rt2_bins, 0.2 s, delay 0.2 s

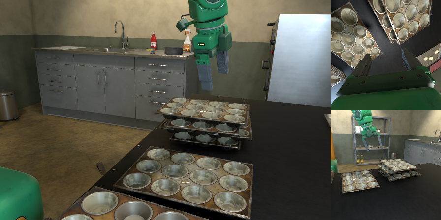R 501 456 256, 12 31 -94, 27 91 33, 85. Camera 602 -220 377, -31 90 -30, 94 34 2

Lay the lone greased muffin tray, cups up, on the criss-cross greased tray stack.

0 127 136 111 150 121 97 35
